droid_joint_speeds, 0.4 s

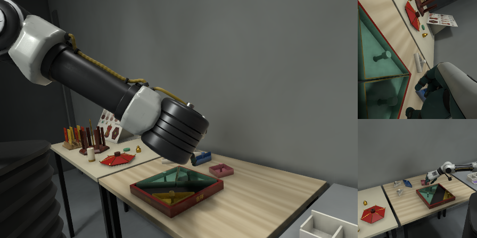R joints -12 55 101 61 -31 -44, 454 -467 90, 40 -25 -88, 74 65 15, 22, tips 15 21 124, 15 72 126, 7 43 74, -10 40 66, -21 39 60. Torso joints 377. Base. Camera -416 -488 408, 98 5 -17, 4 -100 -9

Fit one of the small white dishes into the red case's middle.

[-0.02, 0.02, 0.01, 0.01, 0.02, 0.01, 0.78, 0.000, 0.000, 0.000, 0.000, 0.000, 0.000, 0.000, 0.000, 0.000, 0.000, 0.000, 0.000, 0.000, 0.000, 0.000, 0.000, 0.205, 0.051, -0.195]
